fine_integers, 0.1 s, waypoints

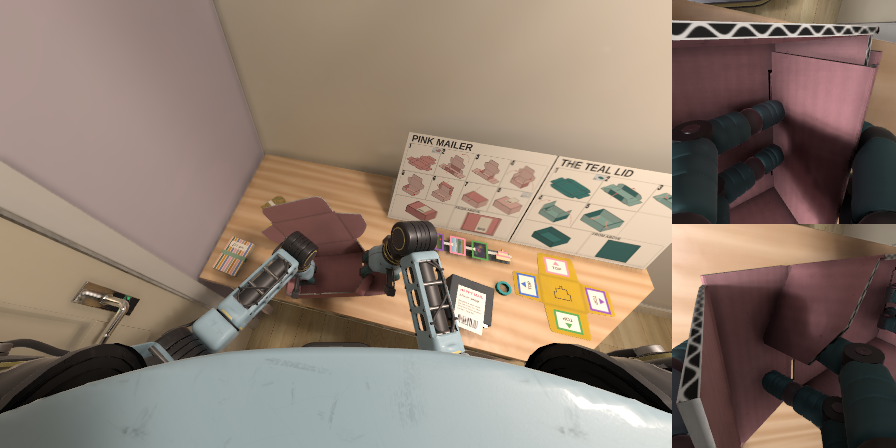R 340 -94 132, 2 25 -97, 8 96 25, 35, tips 18 -41 132, 19 10 133, -19 -9 123, -19 -40 133. L 359 116 22, 1 13 -99, 7 99 13, 5, tips 19 14 130, 19 -7 125, -19 -7 125, -19 14 130. Base. Head 0 60. Camera 118 2 774, 50 0 -87, 0 -100 0
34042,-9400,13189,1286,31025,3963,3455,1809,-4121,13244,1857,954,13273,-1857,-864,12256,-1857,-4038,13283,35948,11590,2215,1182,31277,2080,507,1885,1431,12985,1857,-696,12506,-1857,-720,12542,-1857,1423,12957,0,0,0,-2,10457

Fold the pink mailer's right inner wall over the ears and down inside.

33624,-16410,11589,1186,29984,8606,0,1823,-3444,13225,1857,-2008,11429,-1857,-1162,12092,-1857,-2472,13244,35826,12253,1359,1104,31261,2779,0,1883,310,12534,1857,455,12226,-1857,419,12247,-1857,-367,12153,0,0,0,1,10406
